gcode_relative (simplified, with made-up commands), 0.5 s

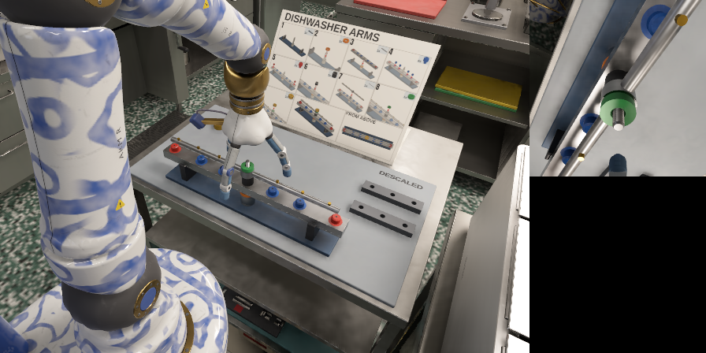R 400 24 114, 0 0 -100, 100 0 0, 142, tips 0 -80 147, 69 40 147, -69 40 147. Base. Camera -49 -270 598, 64 36 -68, 51 -86 3

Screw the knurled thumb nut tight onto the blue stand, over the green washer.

G91 G1 X10.6 Y12.1 Z28.7 A0.0 B0.0 C4.0 S121.0
M100 (thumb) 0.0 15.2 0.1
M100 (index) -10.6 -6.2 0.3
M100 (middle) 11.4 -6.6 0.3
